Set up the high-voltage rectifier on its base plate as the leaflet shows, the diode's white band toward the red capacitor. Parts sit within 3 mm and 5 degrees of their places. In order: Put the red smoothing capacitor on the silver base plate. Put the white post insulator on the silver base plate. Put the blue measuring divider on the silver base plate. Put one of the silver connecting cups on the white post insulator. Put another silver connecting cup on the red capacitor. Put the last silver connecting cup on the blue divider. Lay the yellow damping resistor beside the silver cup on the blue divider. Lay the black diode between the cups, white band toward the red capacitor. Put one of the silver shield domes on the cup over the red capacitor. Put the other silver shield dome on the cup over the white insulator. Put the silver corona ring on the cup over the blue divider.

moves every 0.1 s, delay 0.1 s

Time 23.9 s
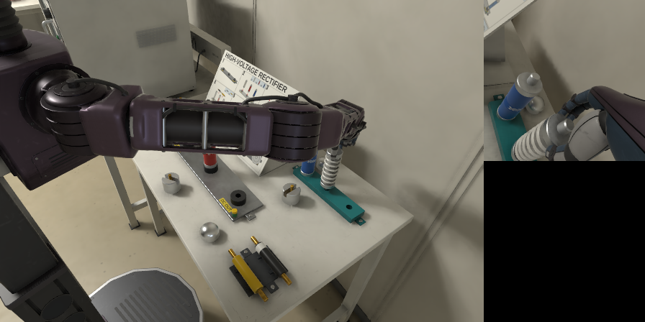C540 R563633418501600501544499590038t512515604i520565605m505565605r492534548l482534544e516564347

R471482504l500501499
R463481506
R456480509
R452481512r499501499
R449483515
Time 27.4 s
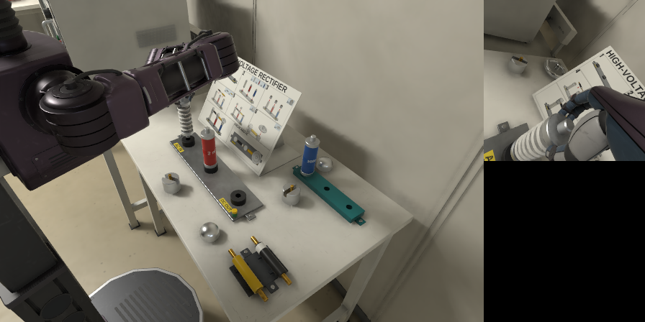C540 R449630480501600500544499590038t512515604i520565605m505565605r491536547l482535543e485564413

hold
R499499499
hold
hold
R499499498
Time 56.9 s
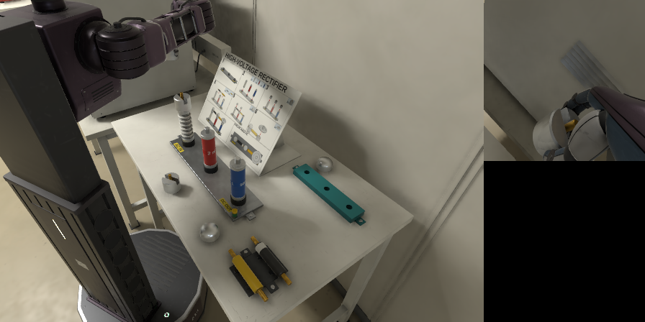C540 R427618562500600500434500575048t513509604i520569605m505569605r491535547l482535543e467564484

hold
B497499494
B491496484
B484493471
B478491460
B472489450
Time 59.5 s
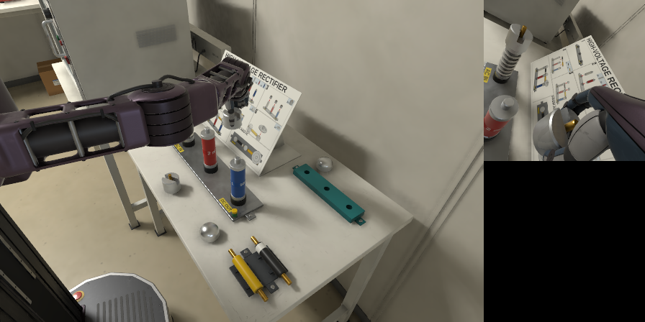C540 R492619439500600500504500600048t513509604i520569605m505569605r491535547l482535543e467564356

hold
hold
R487497503500503500500
R473495505500506500500
R460496509500508500500
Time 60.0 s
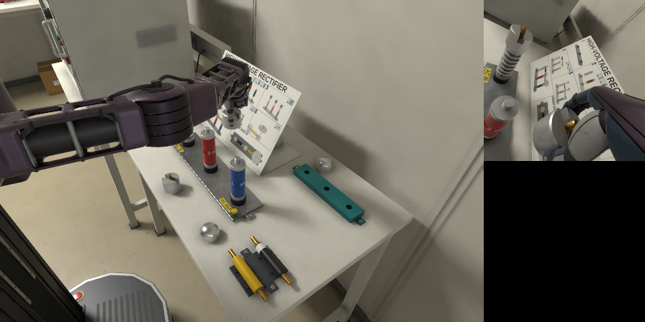C540 R489618440500600500507500600048t513509604i520569605m505569605r491535547l482535543e468561355

R455501512500509500500
R460506511500508500500e493479514
R470508508500507500500e493485513
R484505504e495491508
R493501501i500492500r500501500
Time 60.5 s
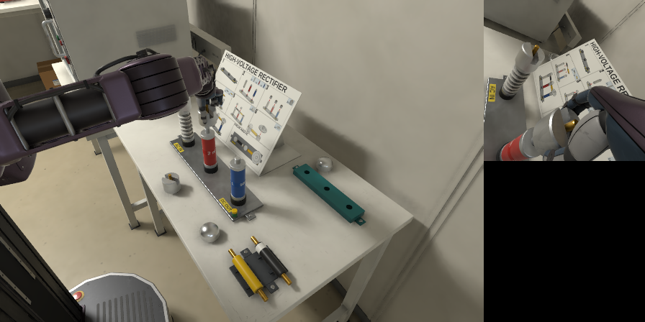C540 R471620444500600500520500598048t513509604i520569605m505569605r491535547l482535543e465552359

hold
hold
hold
R502500498
R504502497
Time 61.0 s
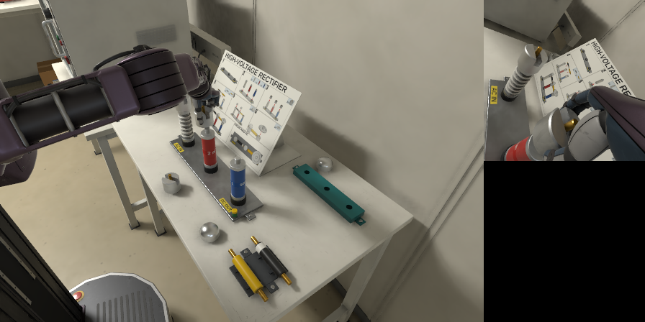C540 R471620444500600500520500598048t513509604i520570606m505569605r491536547l482535543e465552359

R504504497
R501504499
R499504500
R498504500
R498506500
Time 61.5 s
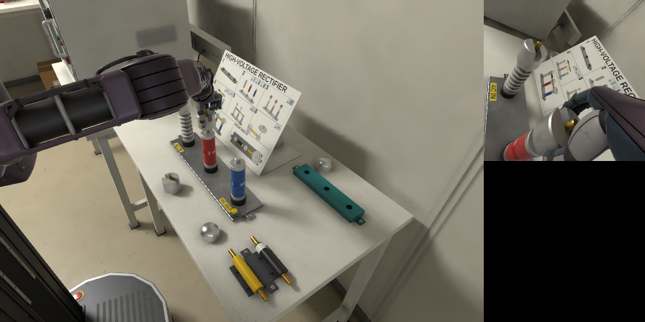C540 R473623443500600500520500598048t513509604i520570606m505569605r491536547l482535543e465554359

R499508500
R499510500
R499511500
hold
hold
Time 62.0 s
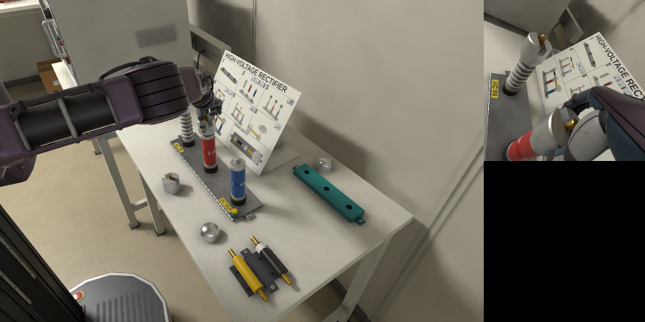C540 R473628443500600500520500598048t513509604i520570606m505569605r491536547l482535543e465557359

R498499500
hold
hold
R499500500t501508499i500496499m500496499
R499499500t501500500i500499500m500499500
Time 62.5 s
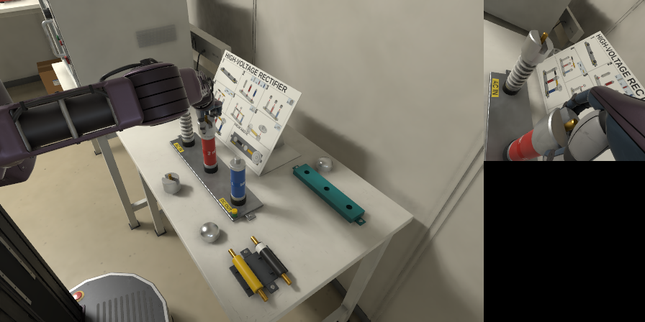C540 R473628443500600500520500598048t513509604i520570606m505569605r491536547l482535543e465557359

R499489500t500498500i500502500m500502500
R498478500t500496500i500504500m500504500
R493475502500501500500t500490500i500511500m500511500r500500501l500500501
R486481504500502500500t500483499i500516500m500517500r500500503l500499503
R472492507500504500500t500487499i499512499r500499504e497497506
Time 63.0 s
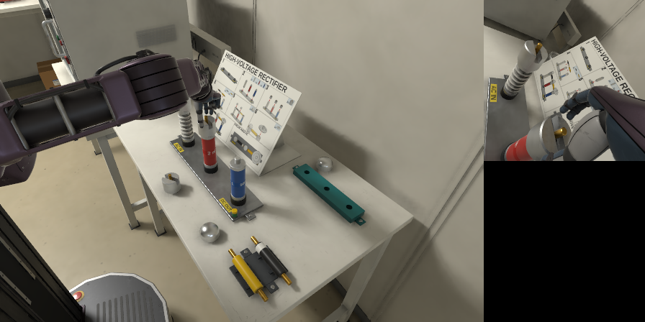C540 R470620444500600500522500598071t513498605i521581606m505581606r491536548l482534544e465552359

R461504508500505500500r500498506l501499504e499515506
R454518503500505500500i499502500l500500503e501532504
R455528496500505500500i500501500
R459536488500506500500r500500502l500500501e500545498
R465540482500506500500
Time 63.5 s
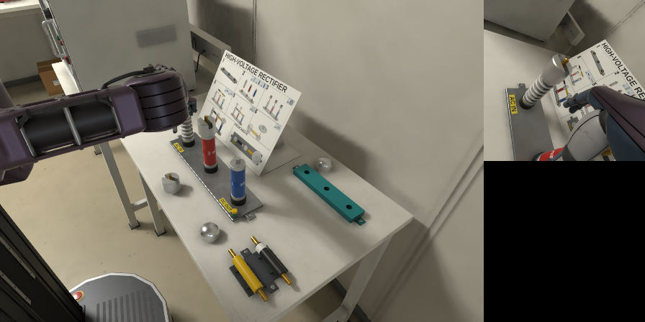C540 R450630444500600500530500595080t513491604i520588605m505588605r491534555l481534548e465565361

R472544476500506500500l501500501
R480544472500506500500
R488543468500506500500l500500501
R495540466500505500500l500499501e501530476
R501531471500504500500e501520479
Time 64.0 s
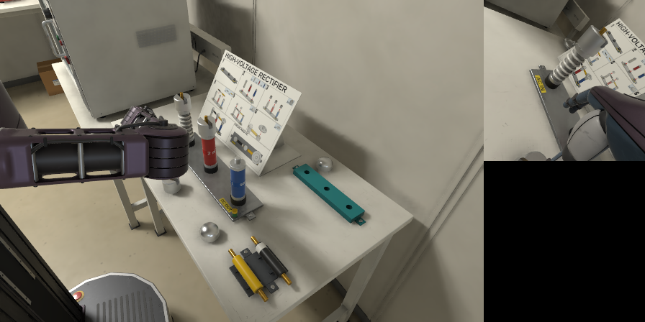C540 R441653428500600500541500591080t513491604i520587605m505588605r491534555l482533550e465584352

R504522478500503500500
R503512489
R501505496
hold
hold
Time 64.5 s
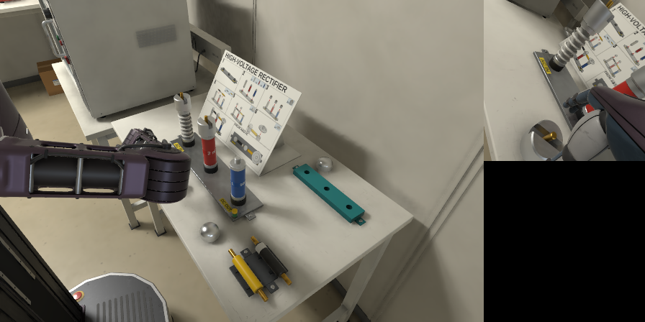C540 R443657424500600500543500590080t513491604i520588605m505588605r491534555l482533550e465588347

R500509500t500508501i500495501m500494500
R500519500499500499500t500516501i500487501m500488500
R500526500i500487500m500488500
R500526501t500512500i500490500m500488500
R500520500t500511500i500491500m500488500
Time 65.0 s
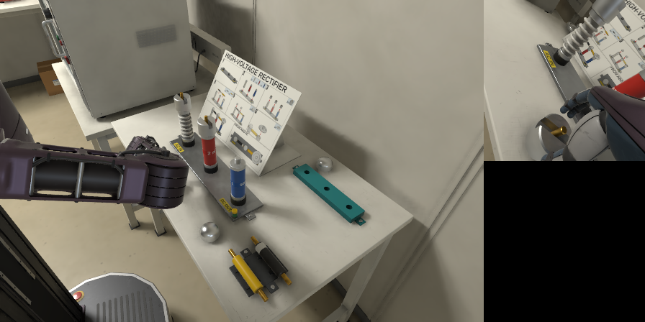C540 R443666424500600499543500590055t513506605i520573606m505575605r491534555l482533550e462594348

R499511500t500502500i500494500m500492500
R499504500t500506500i500500499m500501500
Rt501512499i499498500m500500499r500500498l501500498
Rt501517498i499496500m500498499
Ri499494500m500495499r500500497
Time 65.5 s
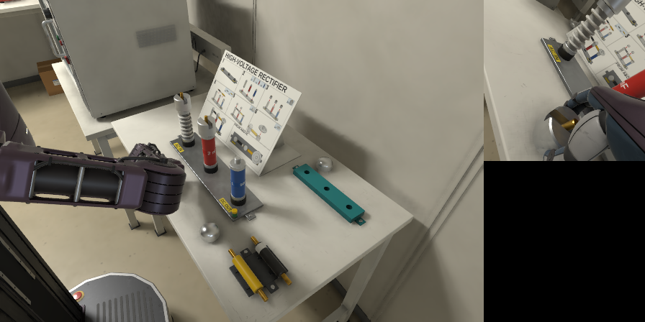C540 R443669423500600500542500591048t513511605i520572605m505572605r492534554l482533549e461596348

Rt501515498i500490499m500492499l501500498
Rr500500498
Rr500500498l500500498
Rr500500498l500500498
R500499501e501497503
R501492501i499491500r500500498l500500498e504492502
R503483500500501500500e507487499
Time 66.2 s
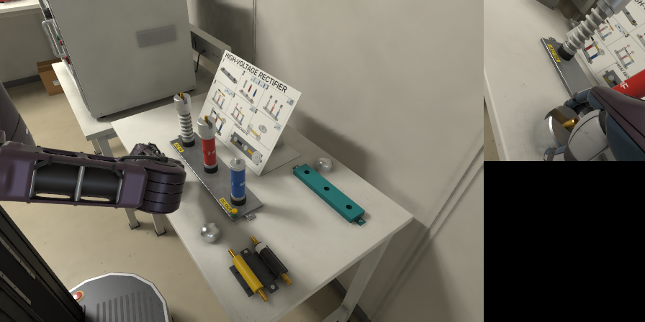C540 R443668424501600499543500590047t513511605i520571605m505571605r492534550l482533545e462595348

R509473498500504500500e510482495
R517466496500507500500r500501498l500501499e512477492
R524461494500509500500e513473490
R528458494500510500500e513470489
R530457492500511500500e512469488
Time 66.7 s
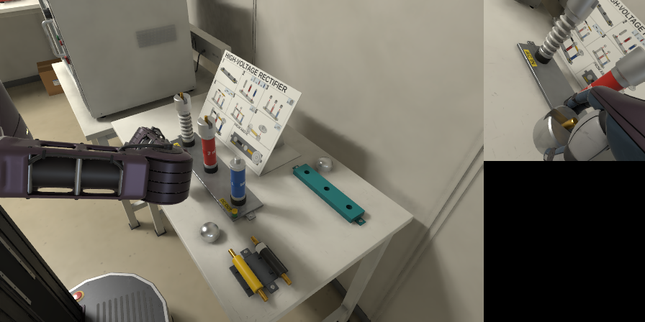C540 R453652421500600500553500585047t513511605i520572605m505571605r492535548l482534543e468583344

R531457491500511500500
R531458491500511500500
R532458490500511500500
R533460489500511500500
R534462488500511500500e504473486
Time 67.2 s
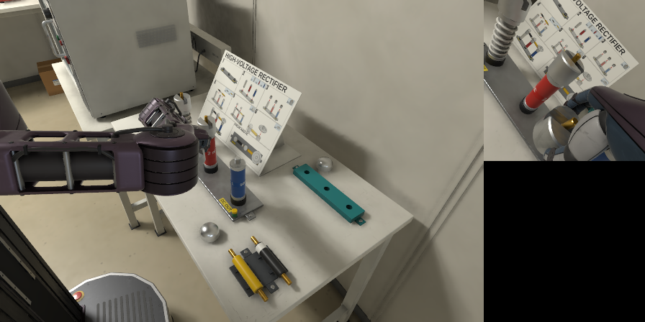C540 R469631416500600500568500573047t513511605i520572605m505571605r492535548l482534543e472569336

R537465487499511499500e503474486
R538470486499510499500
R540479487500510500500
R539489488500509500500
R532499491500508500500e501498494
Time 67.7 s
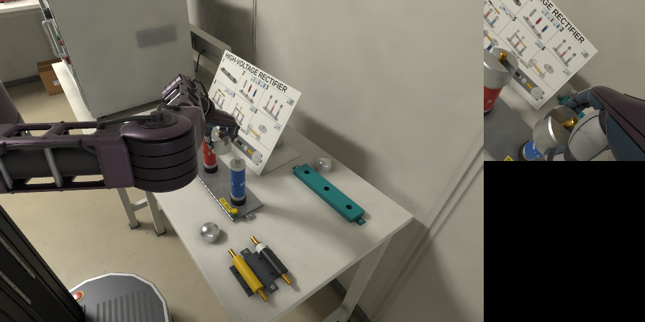C540 R489619409500600500580501560047t513511605i520572605m505571605r492535548l482534543e473561329

R523503494500506499500e500500498
R511503498e500501500
Rt502515498r500501499l500501499
hold
hold
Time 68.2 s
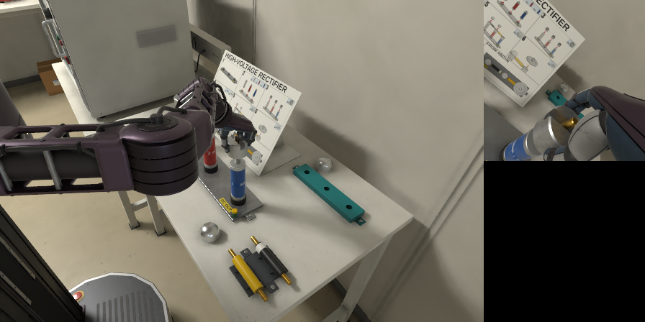C540 R495620408500600500583500555047t514511605i520572605m505571605r492536547l482535543e473561328

hold
hold
R498499501
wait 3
R499501501500499500500
R500503500
R500506500500499500500
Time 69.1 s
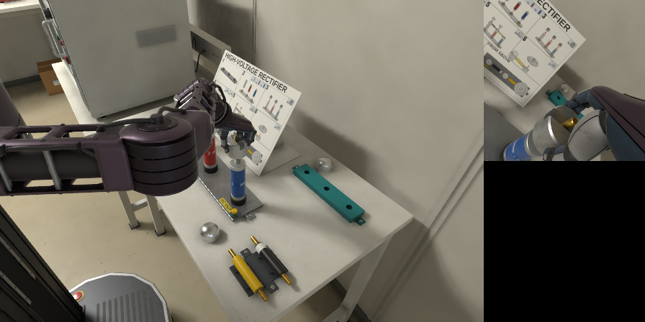C540 R495621408500600500583500556047t514511605i520572605m505571605r492536547l482535542e473562328

R499507500
R498509500
R498510500
R499511501
R499511501
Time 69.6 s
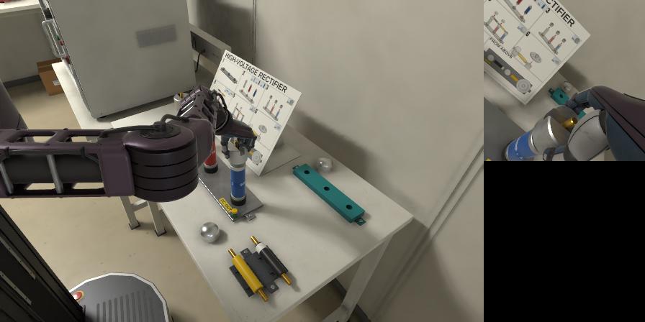C540 R496626408500600500582500557047t514511605i520571605m505571605r492536547l482535542e473565328

R498508501
Rt500515497
hold
R499499500
hold
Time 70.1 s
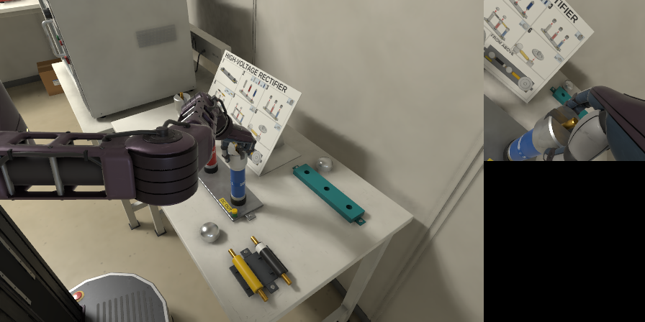C540 R495628408500600500582500557047t513511604i520571605m505571605r492536547l482535542e473567329

hold
R498500501t500512499i499493500m500495500
R498499501t500504500i500498500m500498500
R498489501t500499500i500501500m500501500
R500480500t500497500i500503500m500503500
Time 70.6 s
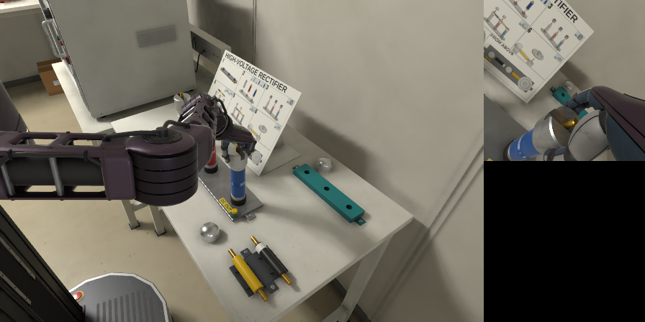C540 R496626408500600500583500556050t513509604i520573605m505572605r492536547l482535542e473566328

R504479496t500495500i500505500m500505500e501484495
R509487490t500484500i500513500m500513500r500500503l500499503
R518497478t500486500i500509500m500510500r500499503
R524506465t500492499r500498506l501499505
R519517455t500499500r500500503l500499502
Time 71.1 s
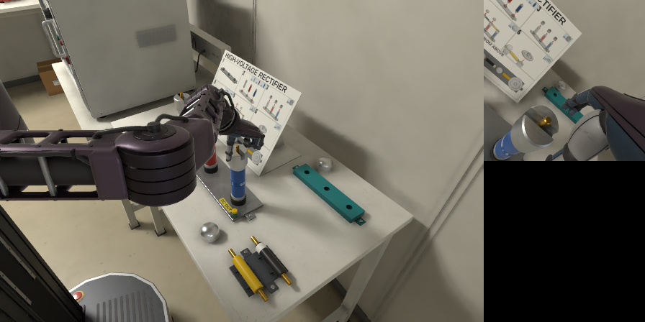C540 R502623399500600500582500557076t513495604i520584606m505584605r492534551l482534546e473563321

R510525452r500500503
R499532453r500500502l500500501e492515462
R492535455l500500502e489515461
R488537456r500500502e487517463
R488537456500501500500r500500502l501500502e485519465
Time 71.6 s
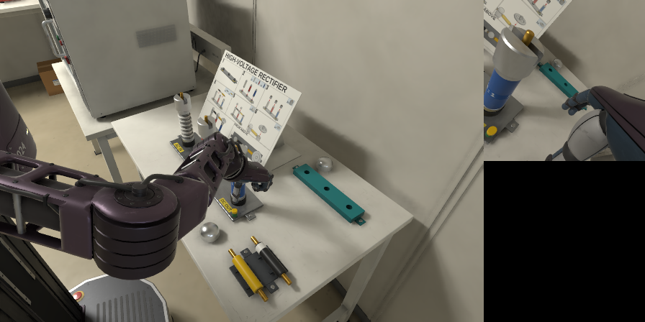C540 R502640374500600500583500557076t512495605i520584606m505584605r492534555l482533549e468570301

R491537456e484516467
R494536455
R498534456
R501531458
R503524466
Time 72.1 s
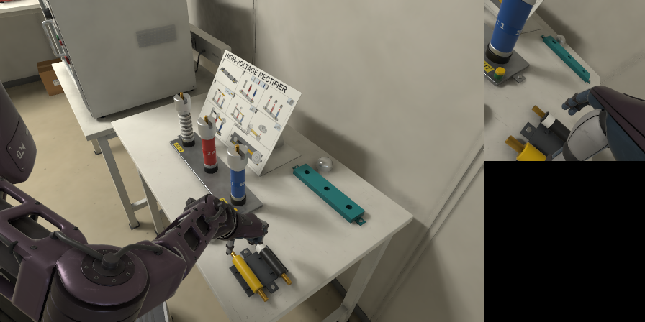C540 R501656353500600500583500556076t513495605i520584606m505584605r492534556l483533550e460577286

R502515477
R501507489
hold
hold
hold
hold
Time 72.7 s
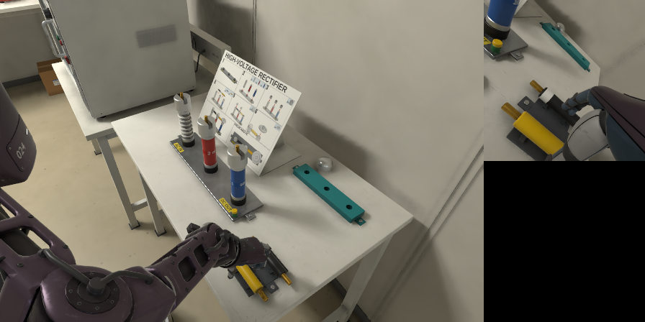C540 R502660347500600500583500556076t513495605i520584606m505584605r492534556l483533550e458579284

hold
R500499501
hold
R500499501
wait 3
R500509502500501501500t500511500i500489500m500489500
R500518502
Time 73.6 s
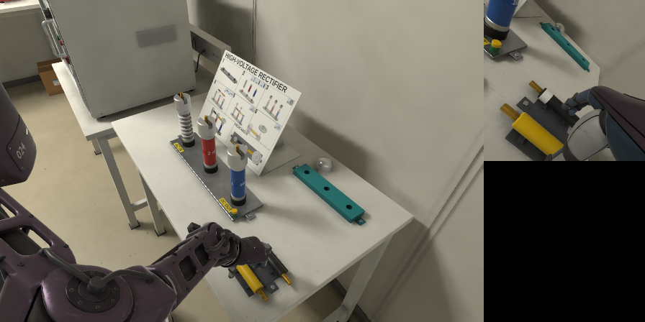C540 R502661347500600500583500556071t513497605i520581606m505582606r492534556l483533550e458579284

R500524502t500509499i500490499m500489499
R500524502t500507499i500490499m500488499
R499518501t500510500i500488500m500488500
R499510501t500512500i500488500m500488500
Rt500511500i500488500m500489500
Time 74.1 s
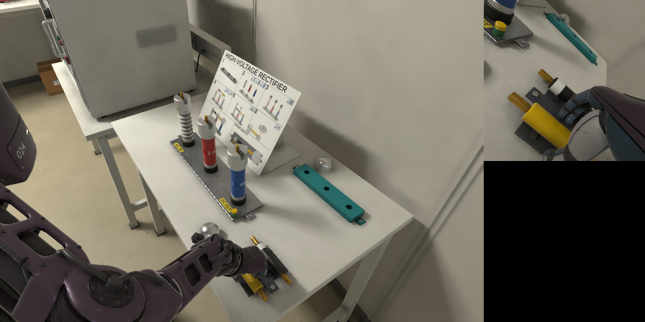C540 R502671348499600500583501555032t513516605i520560605m505560605r492534556l483533550e458586288

Rt500510500i500489500m500489500
Rt500510500i500495500m500496500
Rt500498500i500498500m500496500
Rt501505498i499498499m500498499r500500499
Rt501511497i499494498m500495498r500500497l500500498
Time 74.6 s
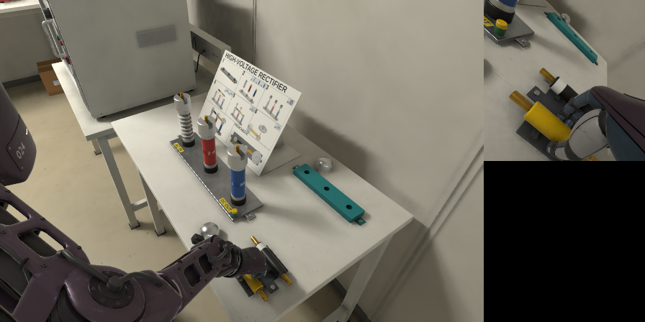C540 R502671348499600500583501555022t513519605i520554605m505554605r492534555l483533550e458586288

Rt501516496i499493498m500494497
Rl500500498
Rt501516496i499492498m499493497r500500498l500500498
R499495501m499492497r500500498e502495500
R499486501r500500498l500500498e502489497
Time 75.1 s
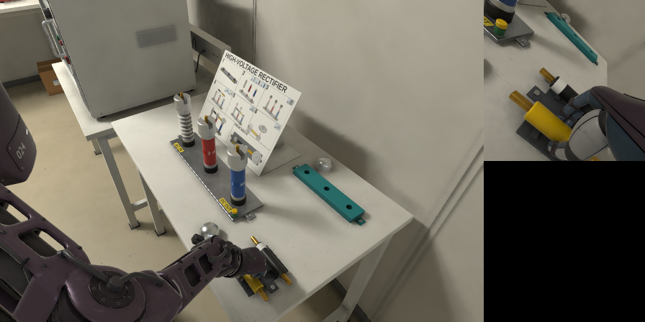C540 R502671348499600500583501555020t513520604i520553605m505553605r492534552l482533547e458586288

R498478506r499500498e503487497
R496473515e504486499
R492469525m500493498r500500498l500501498e506487503
R490463533e508486507
R488459538e511484512
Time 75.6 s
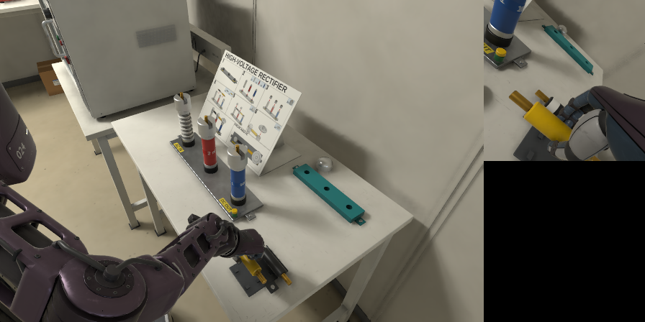C540 R500657356500600500583500555020t512520605i520553605m505553605r492534549l482534544e461579289

R487457539r500501498l500501499e512483515
R487457539e512483517
R487457538e512482519
R486457538e512482522
R486456538e512480526
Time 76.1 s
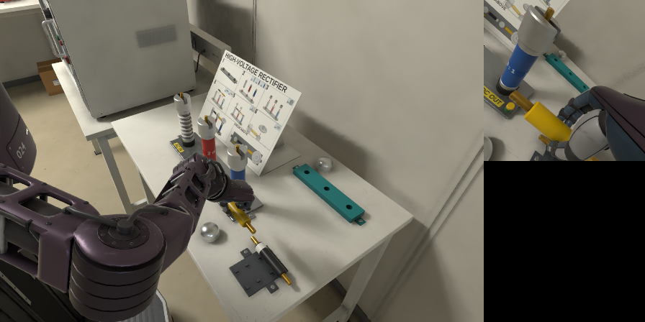C540 R494636375500600500583500555020t512520605i520553605m505553605r492535547l482535543e467570298

R486457539500500500500r500501499e511480528
R486458539e510480530
R486461541e510479535
R486464544
R489470549
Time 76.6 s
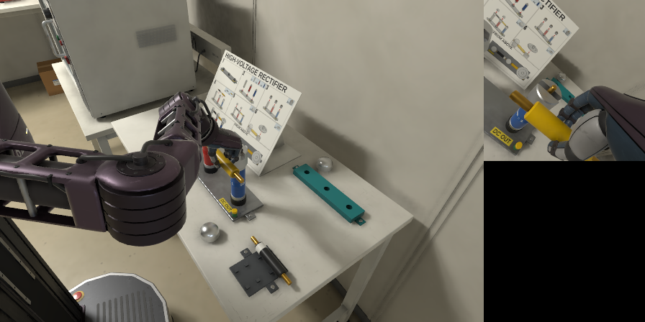C540 R487616396499600500583500555020t512520605i520553605m505553605r492536547l482535543e472560315

R490479553e502482552
R493492554e498483555
R496503553e495494553
R498510545
R499510533
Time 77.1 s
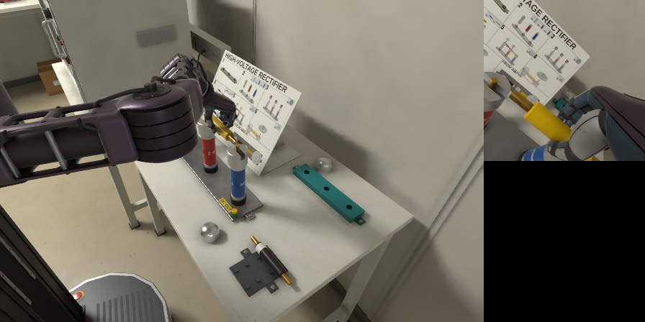C540 R485614423499600499584501555020t512520605i520553605m505553605r492536547l482535543e471556341

R500507519
R500503508
hold
hold
hold
hold
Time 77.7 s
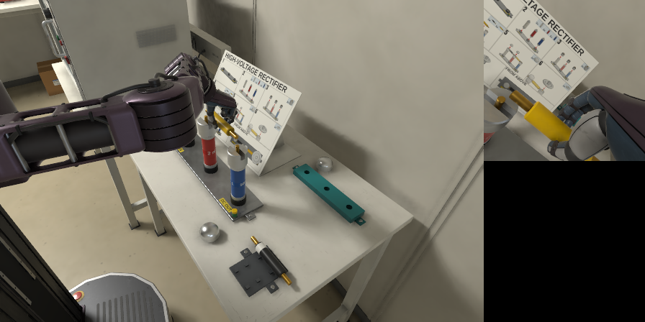C540 R485615426499600500583500555020t512520605i520553605m505553605r492536547l482535543e470558346

hold
hold
R498500499
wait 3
R498501501
R497503501
R497508500t502516496m499492497
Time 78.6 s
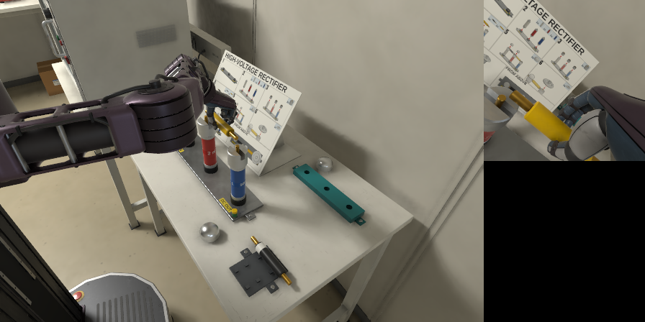C540 R485616426499600500583500555020t512520605i520553605m505553605r492536547l482535543e470559346

R498512500
R499515500
R499516500
R498517500
R498515501
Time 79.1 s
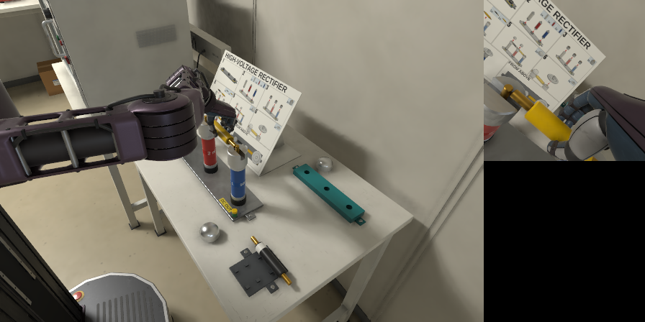C540 R485625426499600500583501555020t513520605i520553605m505553605r492536547l482535543e470564347

R498510501
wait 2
R499499500
hold
R499500500t500508498i499496499m500496498e500496501
Rt500501500i500500501m500499500
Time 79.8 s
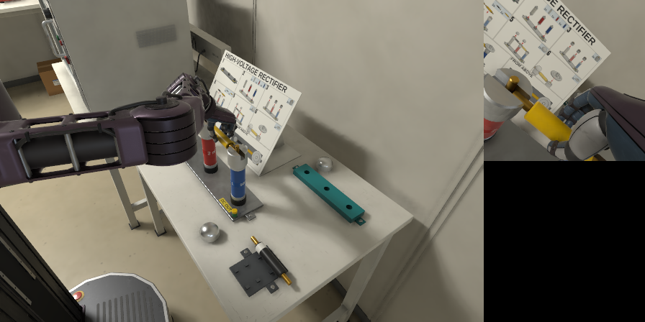C540 R485627426499600500583500555020t513520605i520553605m505553605r492536547l482535543e470565347

R499495500t500498500i500502500m500502500
R499485500t500496500i500504500m500504500
R501478498t500490499i500512499m500512499r500500501l500500501
R503479493t500479499i500523499m500523499r500498505l500499503
R509483484t500479500i500525500m500524500r500499504l500499502
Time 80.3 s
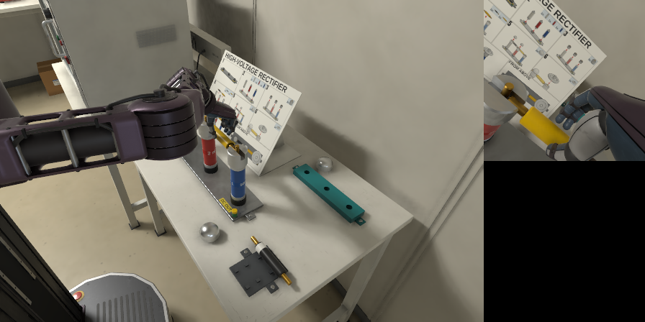C540 R485620425500600500583500555044t512509604i520566606m505566605r492535548l482535544e471561345

R518486472t500486500m500518500l501498504
R524490462r500500502l500500503e506492462
R528494455e505494458
R527502453l500500501e502498456
R525511453r500500502l500500501e500505458
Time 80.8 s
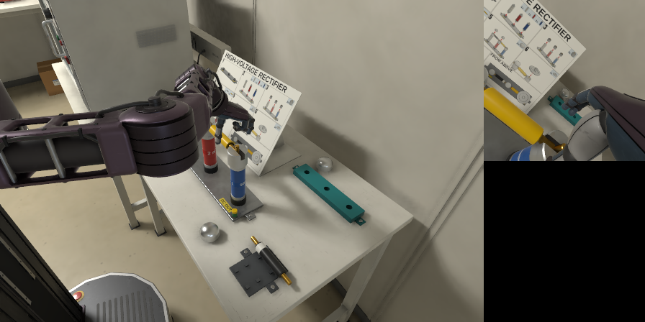C540 R497616406500600500583500555075t512495604i520583606m505584605r492534552l482534548e473558327

R522519455e498510461
R520526457l500500501e497512465
R516534460r500499502l501499501
R513538462500500499500
R511540464
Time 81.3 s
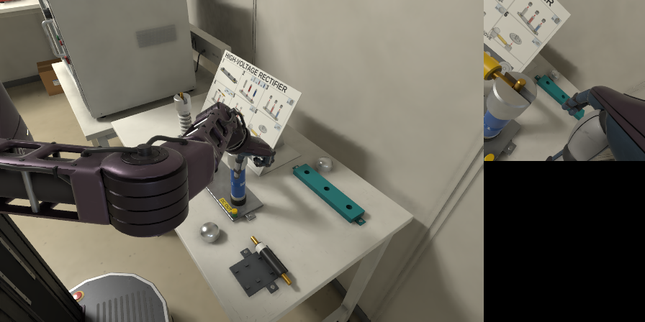C540 R507628387499600500583500555076t512495604i520583606m505584605r492534555l482533550e471565309

R510541465
R511541464
R511540464e492518484
R511538464e493514487
R511536465
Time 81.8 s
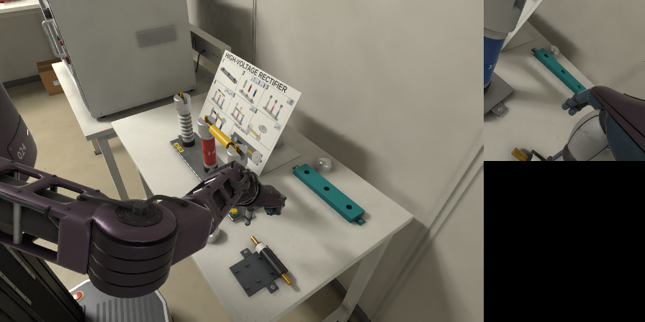C540 R513651366500600500583500555076t512495604i520583606m505584605r492533555l482533550e467575300

R509530470
R507521478
R504511488
R501504495
hold
